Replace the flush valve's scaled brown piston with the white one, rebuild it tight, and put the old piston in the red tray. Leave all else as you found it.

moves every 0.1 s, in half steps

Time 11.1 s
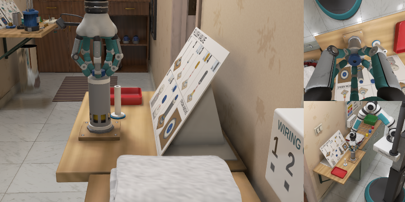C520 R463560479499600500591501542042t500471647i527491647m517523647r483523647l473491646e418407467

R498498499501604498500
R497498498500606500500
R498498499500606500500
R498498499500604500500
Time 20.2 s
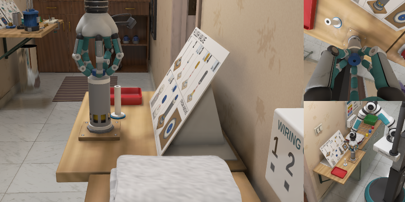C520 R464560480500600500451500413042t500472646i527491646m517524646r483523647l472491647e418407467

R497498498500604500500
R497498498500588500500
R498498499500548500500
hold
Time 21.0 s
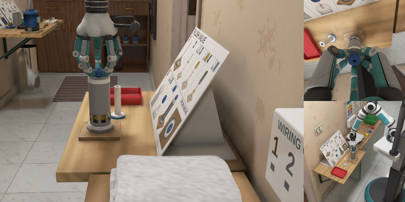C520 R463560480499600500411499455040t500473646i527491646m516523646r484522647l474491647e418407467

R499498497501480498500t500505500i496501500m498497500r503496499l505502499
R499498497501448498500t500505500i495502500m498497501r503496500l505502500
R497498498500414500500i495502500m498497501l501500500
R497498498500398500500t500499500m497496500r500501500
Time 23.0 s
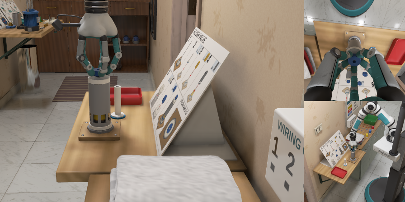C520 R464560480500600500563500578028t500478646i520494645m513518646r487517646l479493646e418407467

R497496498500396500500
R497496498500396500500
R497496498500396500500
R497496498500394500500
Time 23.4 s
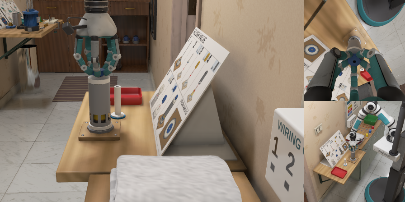C520 R464560479500600500490500599028t500478646i520494645m513518646r486517646l479493646e418406467

R497496498500394500500
R497496498500396500500
R497496498500396500500
R497496498500396500500t500516492i480504489m488485490r514482487l522506487
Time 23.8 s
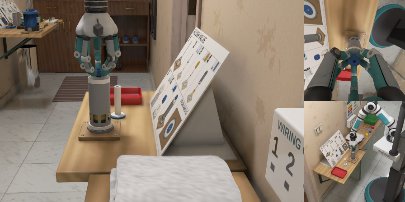C520 R464560479500600500422500562028t500478646i520494645m513518646r486517646l479493646e418406467

R497496498500394500500
R497496498499394502500
R497496498499424502500
R497498498500466500500
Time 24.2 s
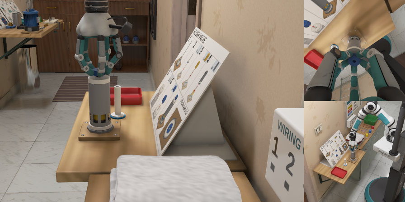C520 R464560480500600500400500496028t500478646i520493646m513518646r487517646l479493646e418406467

Rt500515492m488486490r513483488l521506488
hold
Ri482504490m489487491r512484489l520506488
R497496498500502500500t500507497i491502496m495494497r506492496l510503496
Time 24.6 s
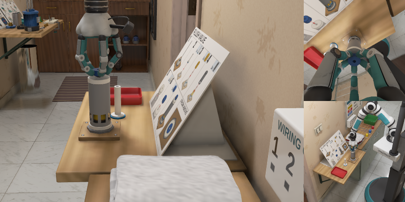C520 R464560480500600500400500492028t500478646i520493646m513518646r487517646l479493646e418406467

R497496498500504500500t500499500i499500500m500499500r500499500l501500500
R497496498500508500500i501500500m500501500r500501500l499500500
R498498499500514500500r500500499
R498498499500538500500t500500499i500500499m500501499r500501499l500500499
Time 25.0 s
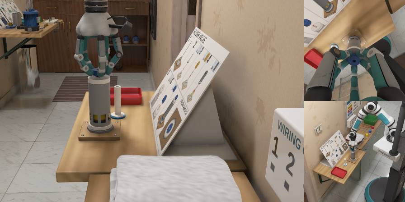C520 R464560479500600500400500502031t500476647i522492646m514519646r486519646l477493647e418406467

R498498499500574500500t500499499i501500499m500501499r499501499l499499499
R498498499500598500500t500496500i504499500m502504500r497503500l497498500
R498498499500604500500t500496500i504500499m502503500l497498499
R498498499500604500500i503500500l497499500
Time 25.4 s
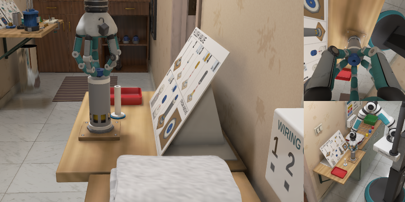C520 R464560480500600500420500560038t500473646i525491646m515522646r484521646l475491646e418406467

R498498499500606500500t500499500m501501500
R498498499500606500500i501500501m501501501r500501501
R497498498500604500500i501499501
R497498498500604500500
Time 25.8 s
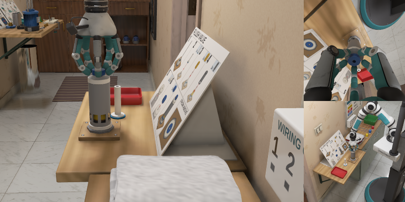C520 R463560480500600500496500600041t500472646i527491646m517523646r483523647l473491646e418406467

R499498497500604500500i501500500r500501500
R499498497500604500500t500499500
R498498499500606500500
R498498499500606500500
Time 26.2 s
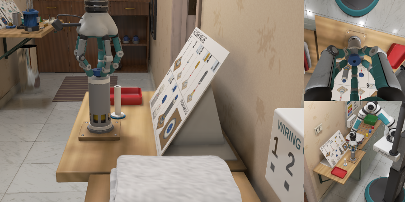C520 R464560479500600500562500579042t500471646i527491646m517523647r483523647l473491646e418406467

R498498499500604500500
R497498498500604500500
R497498498500604500500
R498498499501604498500
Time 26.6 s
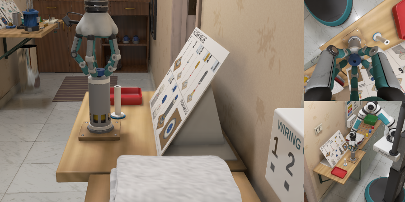C520 R463560479500600500600500502042t500471646i528491646m517523647r483524647l473491646e418406467

R498498499501604498500
R498498499500604500500
R497498498500604500500
R497498498500606500500
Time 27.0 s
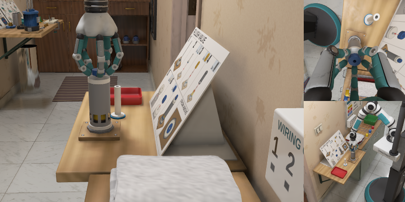C520 R463560479500600500571500430042t500471646i528491646m517523647r483524647l473491646e418406467

R498498499500606500500
R498498499500604500500
R498498499500604500500
R498498499500604500500
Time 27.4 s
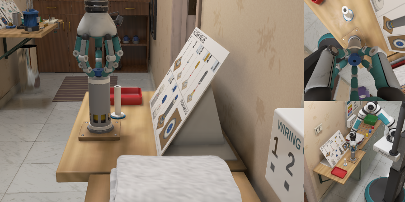C520 R464560480500600500500500400042t500471646i528491646m517523647r483524647l473491646e418406467

R498498499500604500500
R497498498500604500500
R498498496500604500500
R499498497498606499500
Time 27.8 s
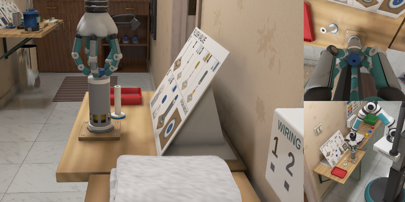C520 R463560479499600500436500423042t500471646i528491646m517523647r483524647l473491646e418406467

R498498499498592499500
R497498501501552498500
hold
hold
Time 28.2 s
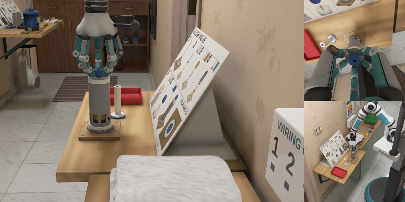C520 R464560480500600500410500457042t500471646i528491646m517523647r483524647l473491646e418406467

R497498498500496500500r500499500
R497498498500494500500t500503500i497501500m497497500r502496500l503501500
R498498499500490500500t500504500i496501500m497496500r503496500l504501500
R498498499500480500500t500504500i496501500m497496500r503496500
